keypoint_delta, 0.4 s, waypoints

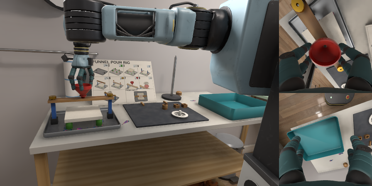R 573 49 847, 0 100 0, -100 0 -3, 112, tips 19 -66 131, 19 66 131, -19 66 131, -19 -66 131. L -243 164 688, 0 100 0, 18 0 98, 60, tips 19 37 131, 19 -39 131, -19 -40 131, -19 38 131. Base. Camera 338, 1 26 97, 100 -6 0

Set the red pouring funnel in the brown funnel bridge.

R501500500499501501499500501 L500512500498500486502500514t500486498i500521497m500522497r500480497 B500500499
